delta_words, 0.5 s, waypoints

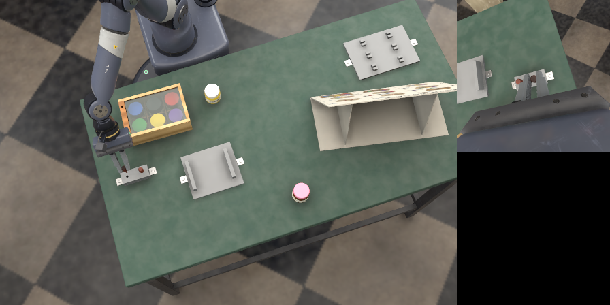R -398 1561 498, 18 80 -57, -95 0 -31, 13. Base. Camera 1652, -4 94 33, 100 5 0

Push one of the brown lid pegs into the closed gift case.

R right 3 up 42 away 89 ccw 1 close 6 B500500500
